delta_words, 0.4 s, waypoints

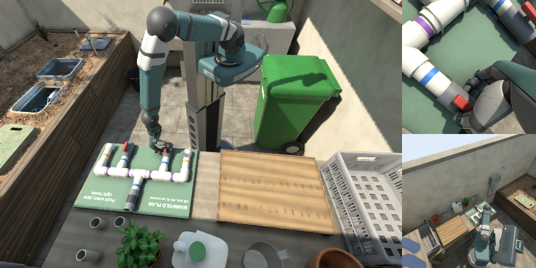R -199 805 516, 60 80 -6, -79 60 8, 36, tips 15 21 124, 24 72 125, 6 73 125. Base. Camera 1732, -2 79 61, 100 2 0

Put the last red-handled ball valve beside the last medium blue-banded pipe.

R left 3 up 1 near 6 close 14t501506500i500495499m500495498 B500500500
